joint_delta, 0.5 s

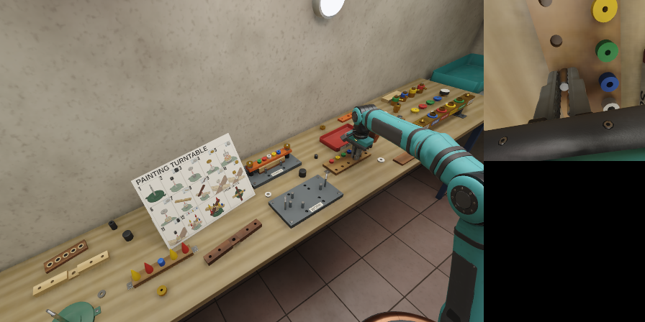R joints -27 16 87 0 76 66, 735 347 37, 0 0 -100, 63 78 0, 11. Base. Camera -304 449 840, 70 33 -64, 35 -93 -11

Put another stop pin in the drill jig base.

R494491461500549506489
